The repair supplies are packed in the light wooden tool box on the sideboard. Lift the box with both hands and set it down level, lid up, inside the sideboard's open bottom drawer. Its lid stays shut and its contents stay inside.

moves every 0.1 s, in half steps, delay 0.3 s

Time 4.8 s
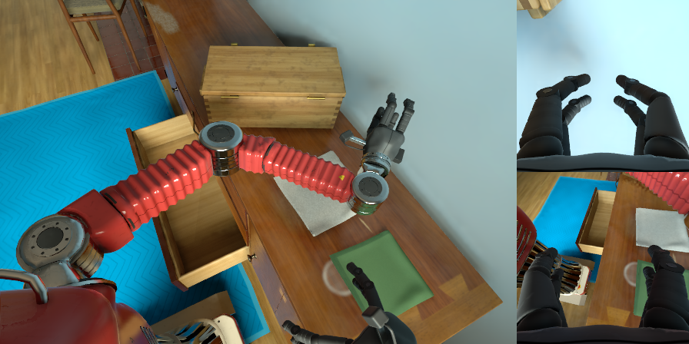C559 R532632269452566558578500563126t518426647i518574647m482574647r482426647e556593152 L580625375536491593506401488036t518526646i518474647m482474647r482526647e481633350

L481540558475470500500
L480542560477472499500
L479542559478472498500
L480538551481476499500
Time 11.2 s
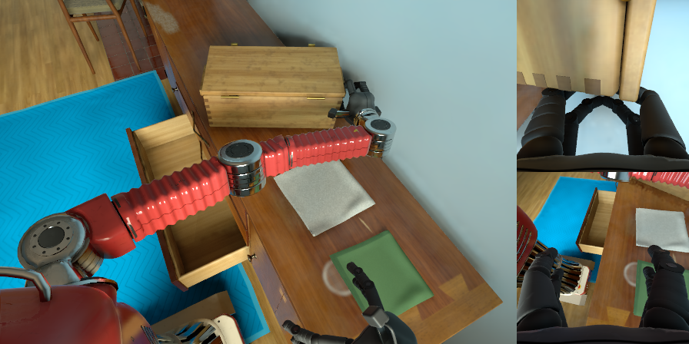C559 R532632269452566558578500563126t518426647i518574647m482574647r482426647e555593152 L567649416492527596502404527016t518511645i518479647m482495645r482505645e493632336

L485482481501504502500
L480484475501506502500e466510538
L474486473501508502500e463510542
L470490468501508502500t501484492i500543476e456514541
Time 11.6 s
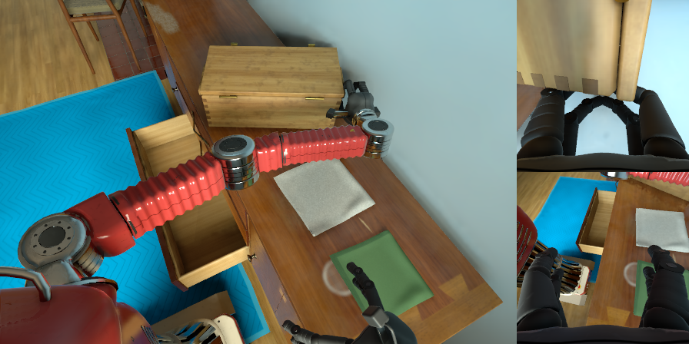C559 R532632269452566558578500563126t518426647i518574647m482574647r482426647e555593152 L566647414494526596501404526016t518509644i518477647m482495645r482505645e489633341

L466490466501508502500e453516539
L462492463501510502500e453516539
L458490459501512502500e448516539
L453490455501514502500e445514538
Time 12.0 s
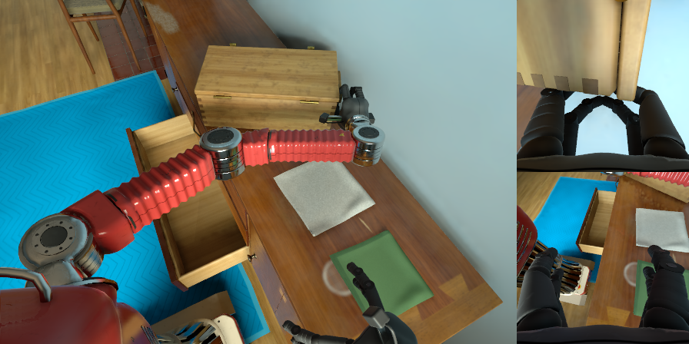C559 R532632269452566558578500563126t518426647i518574647m482574647r482426647e555593152 L562646408500526597503403526016t518509644i518477647m482495645r482505645e481636349

L450488452501514502500e444512534
L449488450501516502500e444510532
L448490444500516500500e443512530
R497498499 L442492442500518500500e443508530
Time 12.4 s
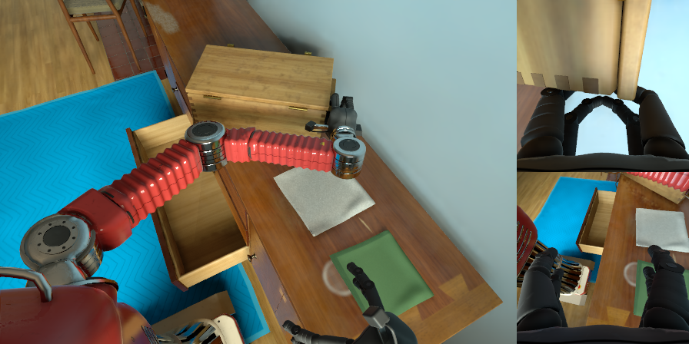C559 R532632269452566558577500563126t518426647i518574647m482574647r482426647e555593152 L555646399510526596505403525016t519510645i518478647m482495645r482505645e470640357

L440490441501518502500e444504527
L436490439501520502500e442502526
L435488437501520502500
L436490439501520502500
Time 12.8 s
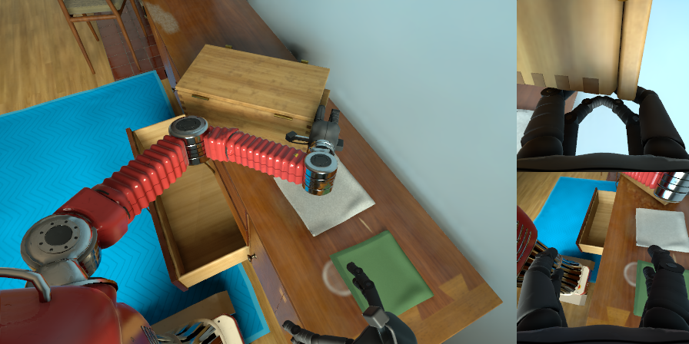C559 R533632269452566558578500563126t518426647i518574647m482574647r482426647e555593152 L546647387523526594508403525016t519510645i518478647m482495645r482505645e459642363

L437490441501518502500t500485492i500543475
L444490446501514502500
L459488452504508503500
L479488461504504503500e502550483
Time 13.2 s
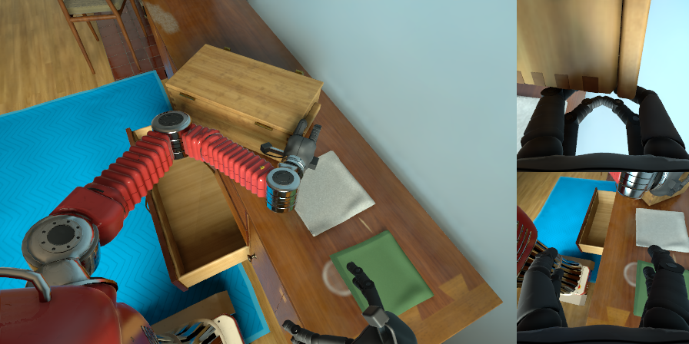C559 R532632269452566558577500563126t518426647i518574647m482574647r482426647e556593152 L534647374536526589513403523016t519510645i518478647m482495645r482505645e447643367

L485490476e504600461
L485492485501498502500e504608452
L483490489e506588456
L484490483t500486493i500544474e509578452
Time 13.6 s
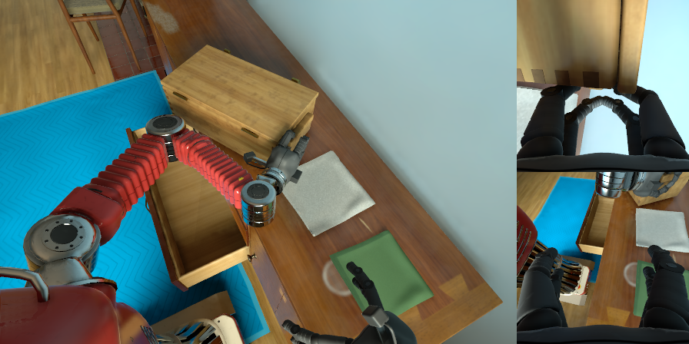C559 R532632269452566558578500563126t518426647i518574647m482574647r482426647e555593152 L527646365542526587515403521016t519509644i518477647m482495645r482505645e442647367

L481492481504498503500e509584441
L476492476505496504500e511578440
L472492472505494504500e516570437
L469492467506492503500e517570425
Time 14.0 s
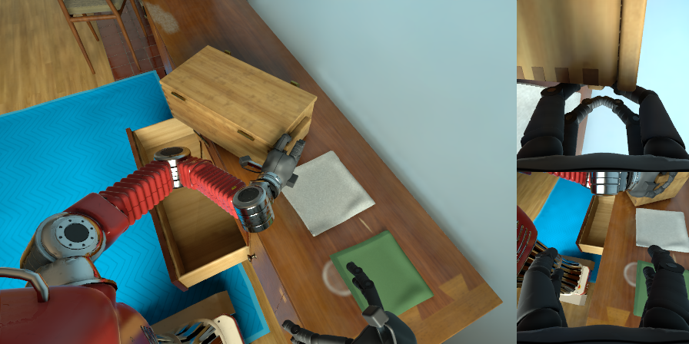C559 R532632269452566558578500563126t518426647i518574647m482574647r482426647e555593152 L524647363540526588515404522016t519510644i518478647m482495645r482505645e443667358

L463490461507492505500e517570416
L458490454507490505500e517564412
L454490452507488505500e516556415
L456492451508488507500e511546426
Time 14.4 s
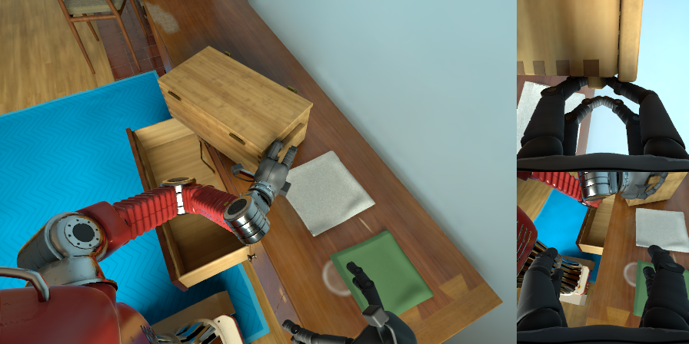C559 R532632269452566558578500563126t518426647i518574647m482574647r482426647e555593152 L518647358536525590517403520016t519510645i518478647m482495645r482505645e445682344

L461490455506492508500e507534440
L469490462505494504500t500487494i501544473e503524455
L477490469504496503500e501518468
L488498477504498503500e495518473
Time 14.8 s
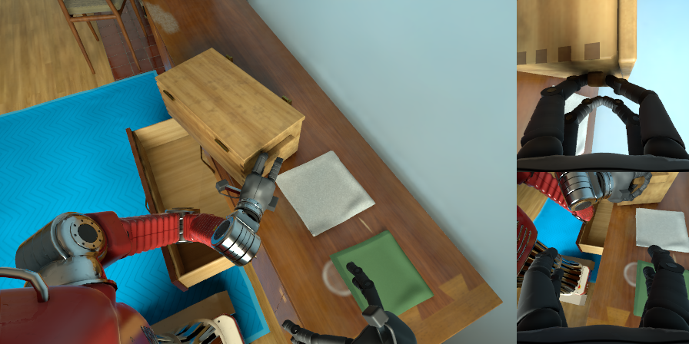C559 R532632269452566558578500563126t518426647i518574647m482574647r482426647e556593152 L508647349529523593519403518016t519509644i518477648m482495645r482505645e447694326

L497506486e488516477
L502506490e489512483
Le497504495
Lt499486494i501544472
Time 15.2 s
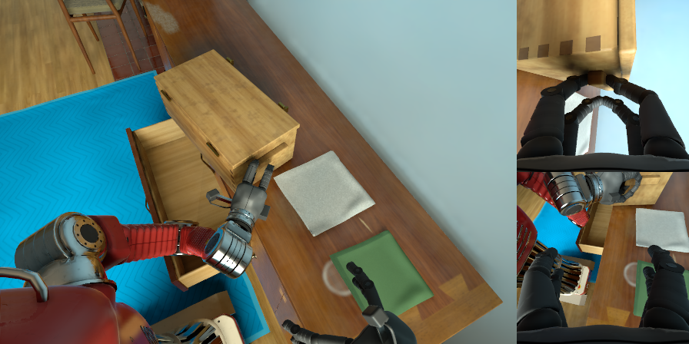C559 R532632269452566558578500563126t518426647i518574647m482574647r482426647e555593152 L504648345526522594520403517016t519510645i518478647m482495645r482505645e446698318

hold
L502498495t499488494i501539478m500528482r500472482
L503500494t500495498i500518494m500513494r500487494
L503502494t501500500i500499500m500501500r500499500e500508487
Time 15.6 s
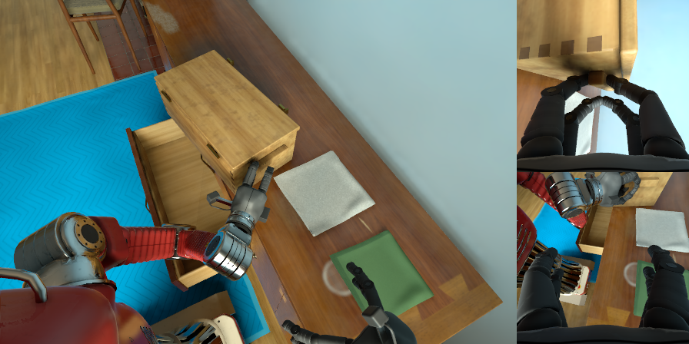C559 R532632269452566558578500563126t518426647i518574647m482574647r482426647e555593152 L504649345526521594520403516016t519510645i518478647m482495645r482505645e444700316

L504502495m500499500r500501500e501508484
Lt500500499i500499500e501506488
L504502495i500499500m500500499r500500499
L505502493t499501499i500498500m500499499r500501499e503506480
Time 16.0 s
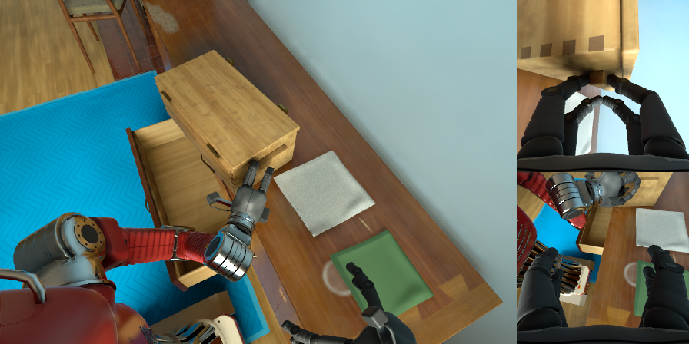C559 R532632268452566558578500563126t518426647i518574647m482574647r482426647e555593152 L504649345526521594520403516019t519513646i518478648m482494646r482506646e444700315

L509498486t499505500i500495500m500493500r500507500e508508468
L513496482t499510500i500492499m500485501r500515501e513508461
L514490479t499515500i500491499m500482501r500518501e520506456
L516482478503500501500t500514501i500490499m500482501r500518501e526506446
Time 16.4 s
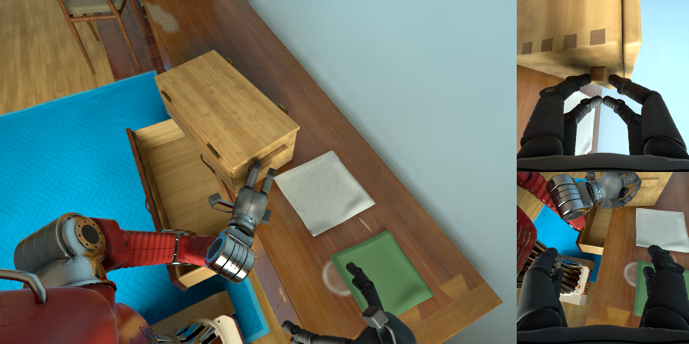C559 R532632268452566558578500563126t518426647i518574647m482574647r482426647e556593152 L505650344526521594520403516024t519515646i518476648m482492645r482508645e445701312

L520468474511502503500t500512501i500489500m500485501r500515501e525504441
L527456465523506506500t500510501i500488500m500486501r500514501e517502443
L532448463532508508500t500510500i500488500m500487500r500513500e513500468
L531446465535510511500t500511500i500488500m500487500r500513500
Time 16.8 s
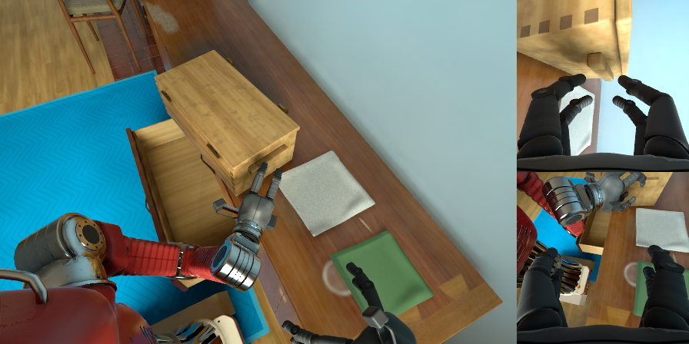C559 R532632268452566558578500563126t518426647i518574647m482574647r482426647e556593152 L508648340526520594521403515049t518531646i518466647m482474646r482526646e449703303

L529446473537510510500t500511500i500488500m500488500r500512500
L526446477537512510500t500511500i500488500m500488500r500512500
L525446482537512510500t500511500i500488500m500488500r500512500e508486562
L522444491535512511500t500511500i500488500m500488500r500512500e505480574
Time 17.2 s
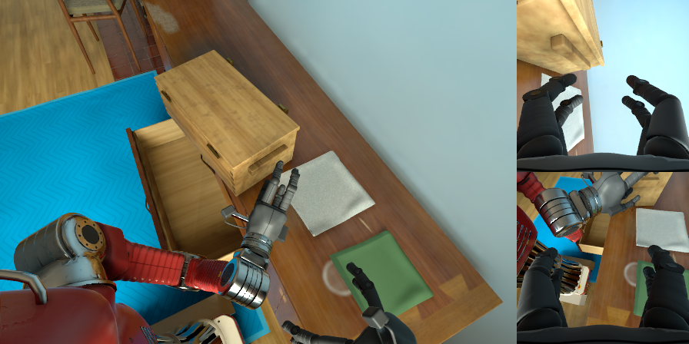C559 R532632268452566558578500563126t518426647i518574647m482574647r482426647e556593152 L515637333531502595528404493076t518543647i518452647m482459647r482541647e453702296

L520444503535512511500t500512500i500488500m500488500r500512500e503466605
L515442510535514511500t500511500i500488500m500488500r500512500e501444640
L508444528533516512500t500512499i500491499m500488499r500512499e487430654
L504442541533516512500t500510500m500488499r500512499e466428640
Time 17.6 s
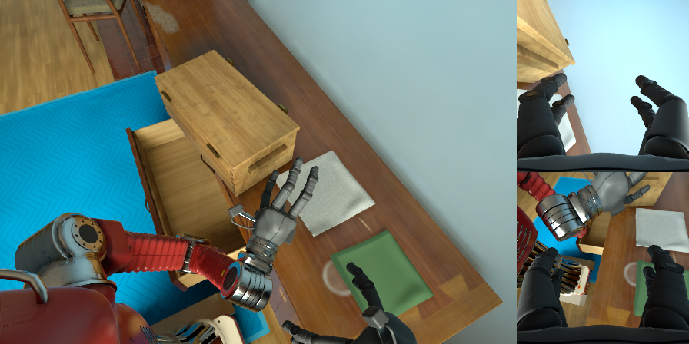C559 R532632269452566558578500563126t518426647i518574647m482574647r482426647e556593152 L521626330539480590534412466104t518557647i518437647m482444647r482556647e455699307

L494440562532518513500t500506501m500491500r500509500e432430629
L488446579527518513500t500504500i500499500e403432617
L476452592520518512500m500498500
L469458600515516510500
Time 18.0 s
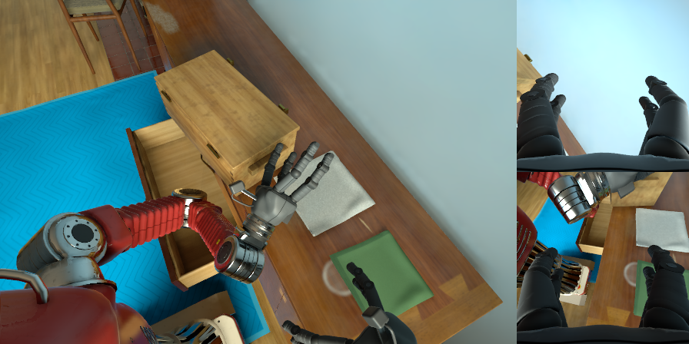C559 R532632268452566558578500563126t518426647i518574647m482574647r482426647e556593152 L523614336551463578536427442126t518572647i518427646m482429646r482571646e452686336

L463466601510514511500
L461472602506514511500
L462478595500510509500
L463482588498508508500
